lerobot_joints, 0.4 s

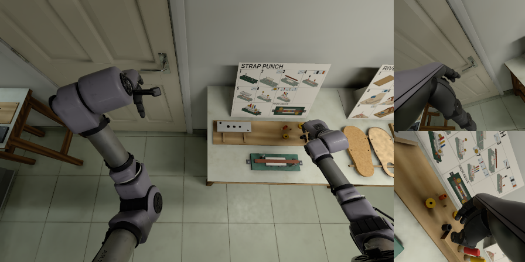R joints -12 39 79 17 -36 5, 379 -615 86, -9 -34 -94, 99 -8 -7, 27, tips 15 25 124, 22 67 125, 5 68 125, -11 40 66, -27 37 59. L joints 32 -15 116 164 110 172, 545 86 439, 0 1 -100, -100 1 0, 96, tips 15 12 123, 26 -105 124, 5 -106 125, -16 -106 122, -40 -102 103. Torso joints 671. Base. Camera 214 -13 918, 35 -9 -93, -24 -97 0
{"right_j1.pos": -12.2, "right_j2.pos": 39.4, "right_j3.pos": 78.9, "right_j4.pos": 17.1, "right_j5.pos": -36.3, "right_j6.pos": 5.2, "right_grip.pos": 28, "right_thumb_x.pos": 14.8, "right_thumb_y.pos": 25.2, "right_thumb_z.pos": 123.9, "right_index_x.pos": 22.3, "right_index_y.pos": 67.5, "right_index_z.pos": 125.3, "right_middle_x.pos": 5.0, "right_middle_y.pos": 67.7, "right_middle_z.pos": 125.0, "right_ring_x.pos": -11.3, "right_ring_y.pos": 39.8, "right_ring_z.pos": 65.7, "right_little_x.pos": -27.0, "right_little_y.pos": 37.5, "right_little_z.pos": 59.4, "left_j1.pos": 31.9, "left_j2.pos": -15.1, "left_j3.pos": 115.8, "left_j4.pos": 163.8, "left_j5.pos": 109.6, "left_j6.pos": 172.4, "left_grip.pos": 100, "left_thumb_x.pos": 15.0, "left_thumb_y.pos": 12.0, "left_thumb_z.pos": 123.1, "left_index_x.pos": 25.9, "left_index_y.pos": -105.4, "left_index_z.pos": 124.4, "left_middle_x.pos": 5.0, "left_middle_y.pos": -106.2, "left_middle_z.pos": 125.3, "left_ring_x.pos": -16.1, "left_ring_y.pos": -106.3, "left_ring_z.pos": 121.7, "left_little_x.pos": -39.7, "left_little_y.pos": -102.0, "left_little_z.pos": 103.2, "t1.pos": 670.8, "forward.pos": 0.0, "left.pos": 0.0, "turn_left.pos": 0.0}

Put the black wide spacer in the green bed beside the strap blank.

{"right_j1.pos": -8.9, "right_j2.pos": 38.3, "right_j3.pos": 74.7, "right_j4.pos": 16.8, "right_j5.pos": -35.6, "right_j6.pos": 1.0, "right_grip.pos": 29, "right_thumb_x.pos": 14.8, "right_thumb_y.pos": 25.2, "right_thumb_z.pos": 123.8, "right_index_x.pos": 22.2, "right_index_y.pos": 67.4, "right_index_z.pos": 125.3, "right_middle_x.pos": 5.0, "right_middle_y.pos": 67.7, "right_middle_z.pos": 124.9, "right_ring_x.pos": -11.5, "right_ring_y.pos": 39.8, "right_ring_z.pos": 65.8, "right_little_x.pos": -27.2, "right_little_y.pos": 37.4, "right_little_z.pos": 59.1, "left_j1.pos": 32.0, "left_j2.pos": -15.0, "left_j3.pos": 115.8, "left_j4.pos": 163.9, "left_j5.pos": 109.7, "left_j6.pos": 172.5, "left_grip.pos": 100, "left_thumb_x.pos": 15.0, "left_thumb_y.pos": 12.0, "left_thumb_z.pos": 123.1, "left_index_x.pos": 25.9, "left_index_y.pos": -105.4, "left_index_z.pos": 124.4, "left_middle_x.pos": 5.0, "left_middle_y.pos": -106.2, "left_middle_z.pos": 125.3, "left_ring_x.pos": -16.1, "left_ring_y.pos": -106.3, "left_ring_z.pos": 121.7, "left_little_x.pos": -39.7, "left_little_y.pos": -102.0, "left_little_z.pos": 103.2, "t1.pos": 670.8, "forward.pos": 0.0, "left.pos": -0.3, "turn_left.pos": 0.0}
